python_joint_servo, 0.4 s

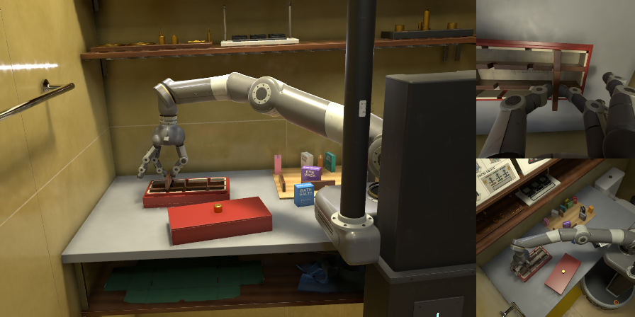R joints -40 68 21 31 -45 95 -62, 594 573 104, 0 7 -100, 11 99 7, 4, tips 0 -15 175, 30 95 176, 0 13 177, -30 94 176. Torso joints 721. Camera -865 492 606, 95 -11 -31, -13 -99 -4
arm.servo_j([-0.706, 1.195, 0.364, 0.537, -0.791, 1.652, -1.077])
arm.gripper.move(0.004)
arm.move_thumb(0.000, -0.015, 0.175)
arm.move_index(0.030, 0.095, 0.176)
arm.move_middle(0.000, 0.013, 0.177)
arm.move_ring(-0.030, 0.094, 0.176)
torso.move(0.721)

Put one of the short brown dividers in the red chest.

arm.servo_j([-0.706, 1.147, 0.355, 0.656, -0.792, 1.530, -0.976])
arm.gripper.move(0.000)
arm.move_thumb(0.000, 0.007, 0.164)
arm.move_middle(0.000, -0.021, 0.157)
